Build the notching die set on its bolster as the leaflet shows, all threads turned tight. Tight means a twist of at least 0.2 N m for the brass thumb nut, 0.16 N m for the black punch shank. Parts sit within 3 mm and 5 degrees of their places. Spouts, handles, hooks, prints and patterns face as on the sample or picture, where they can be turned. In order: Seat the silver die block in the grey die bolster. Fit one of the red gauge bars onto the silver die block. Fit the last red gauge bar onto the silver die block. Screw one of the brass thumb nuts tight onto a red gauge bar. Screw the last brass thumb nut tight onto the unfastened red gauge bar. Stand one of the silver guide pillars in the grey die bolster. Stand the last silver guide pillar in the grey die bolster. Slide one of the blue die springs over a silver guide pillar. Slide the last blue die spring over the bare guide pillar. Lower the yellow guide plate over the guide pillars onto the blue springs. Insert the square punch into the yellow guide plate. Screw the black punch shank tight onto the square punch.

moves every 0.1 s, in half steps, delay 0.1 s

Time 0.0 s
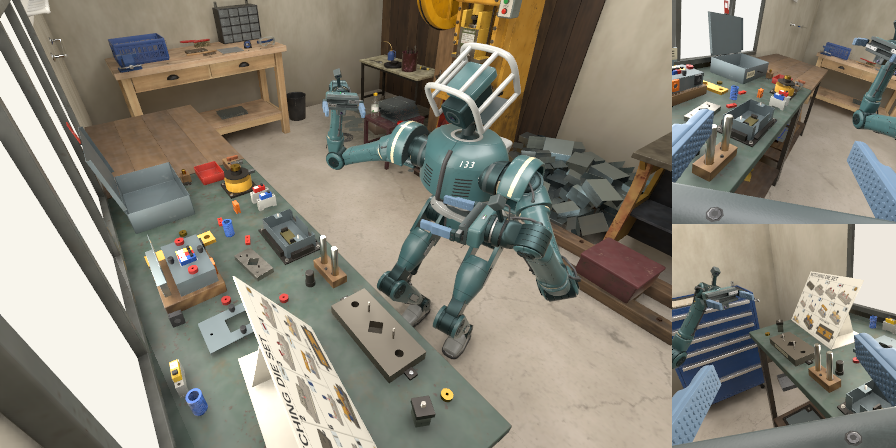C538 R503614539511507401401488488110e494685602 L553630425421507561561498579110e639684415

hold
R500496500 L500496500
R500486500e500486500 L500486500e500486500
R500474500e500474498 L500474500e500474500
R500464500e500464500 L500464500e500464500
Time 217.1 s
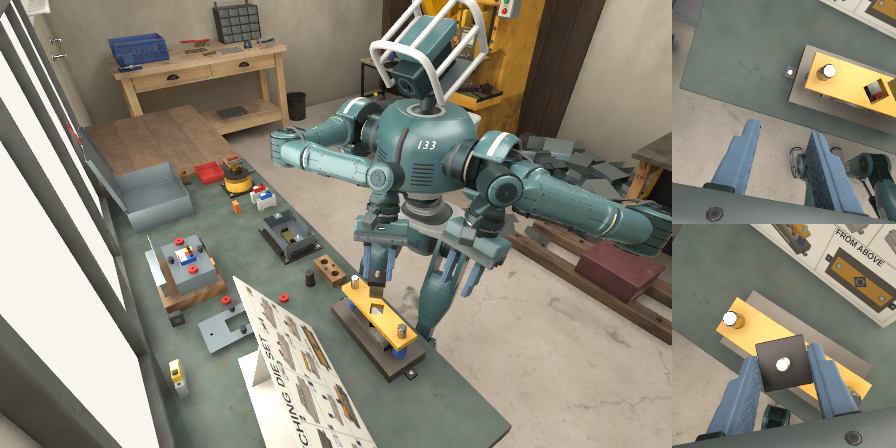C538 R518648388493591460402500518038e465603459 L555639371476595480437500577038e637612382

hold
hold
hold
R500506500
R500518498
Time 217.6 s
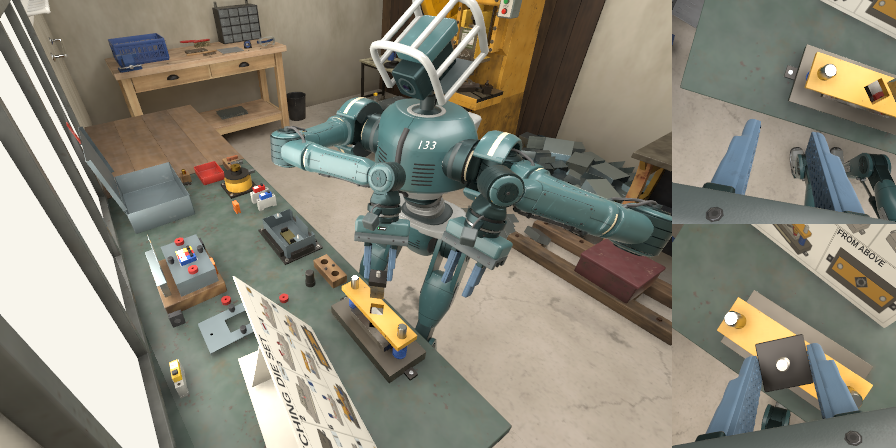C538 R518648388493591460402500518038e465603459 L555639371476595480436500577038e638612382

R499532496
R501542496
R501536496
R502522498
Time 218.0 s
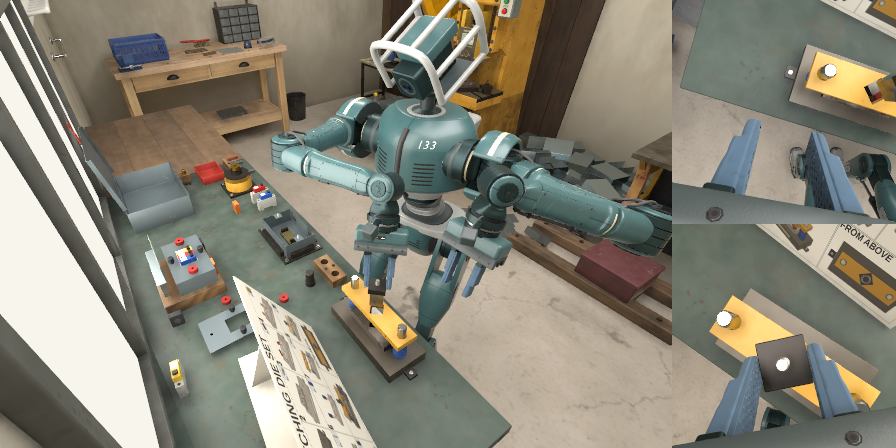C538 R518655387493591460402500518038e465607458 L555639371476595480436500577038e638612382

R500508498
hold
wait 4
R502496500
hold
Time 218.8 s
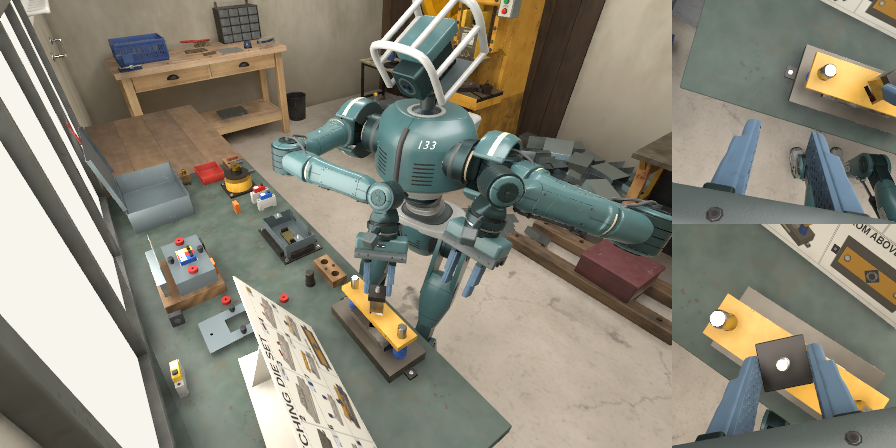C538 R518658386493591460402500518038e465609458 L555639371476595480436500577038e638612382

hold
R500496502
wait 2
R501502504500502500500
R502506510
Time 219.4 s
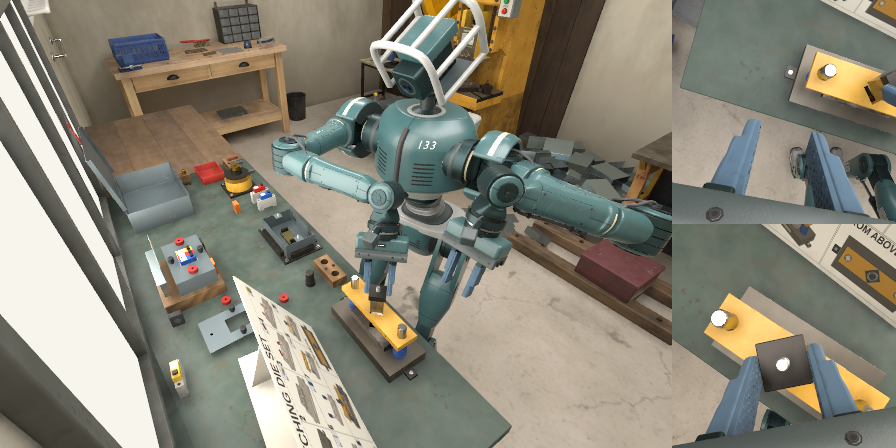C538 R518658386493591460402500519038e465609458 L555639371476595480436500577038e638612382

R502510512
R500512510
R501512506
R500510502
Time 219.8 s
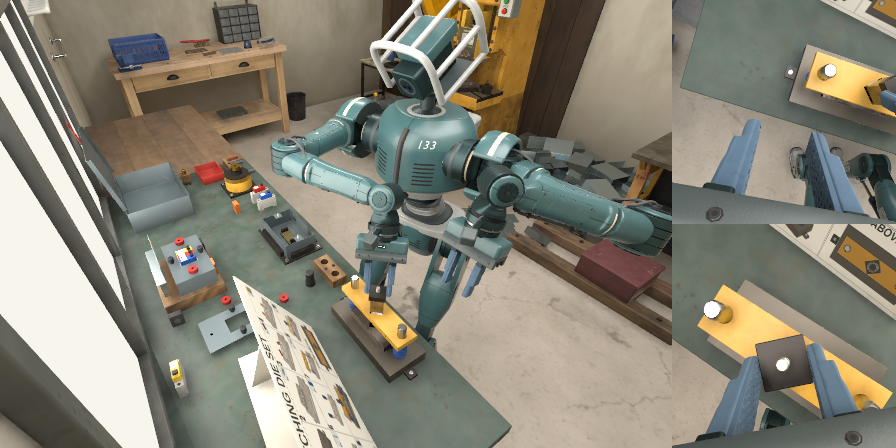C538 R518661388492591460402500519038e465610458 L555639371476595480436500577038e638612382

R500508500
R500506500
hold
R500500502
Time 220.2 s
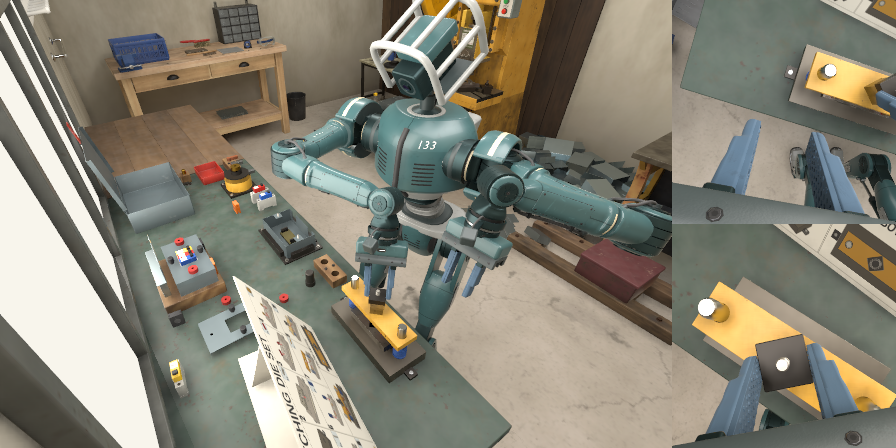C538 R518663388492591460402500519038e465611458 L555639371476595480436500577038e638612382

R500498502
hold
hold
R500502500
R500510500
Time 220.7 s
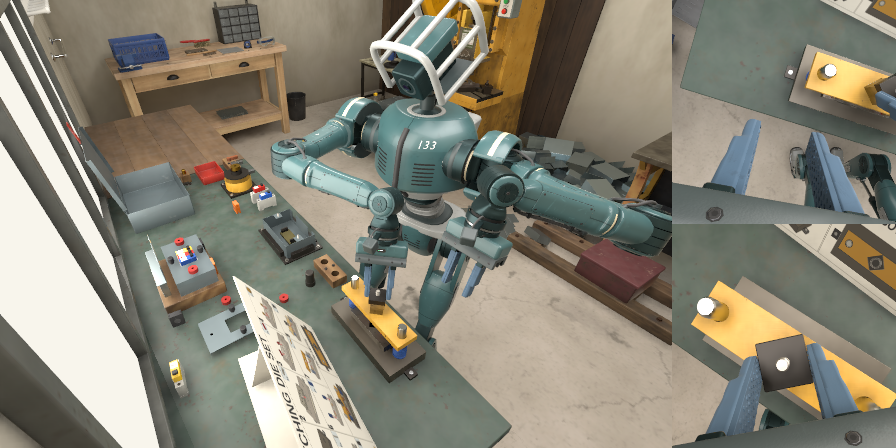C538 R518663388492591460402500519038e464611458 L555639371476595480436500577038e638612382

R500522500
R500532502
R500530502
R500522502
